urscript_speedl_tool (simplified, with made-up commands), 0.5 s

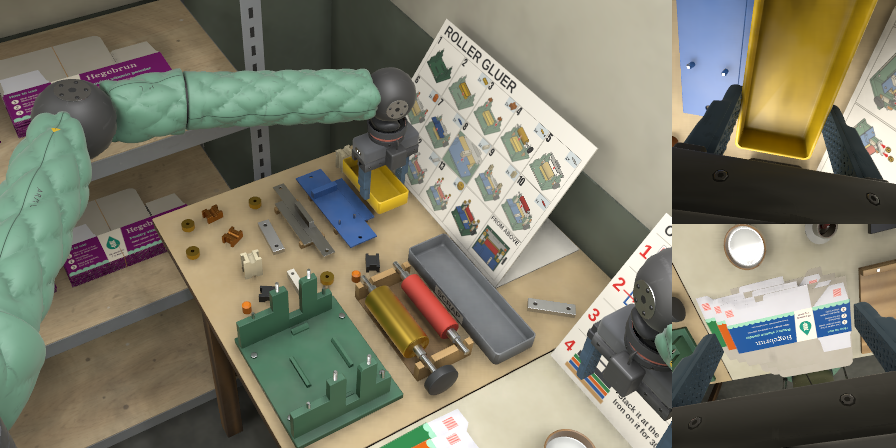R 335 801 475, 0 100 0, 49 0 -87, 110. L 99 1028 1074, 0 100 1, 87 0 50, 65. Base. Camera 1103, 1 73 69, 100 -1 0

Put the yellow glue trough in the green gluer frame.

right: speedl(in_tool([0.000, 0.000, 0.000, 0.00, 0.00, 0.00]), a=5)
right: rq_move(0)
left: speedl(in_tool([-0.154, -0.152, -0.096, 0.00, 0.00, 0.00]), a=5)
left: rq_move(127)
set_base([0.000, 0.000, 0.000])
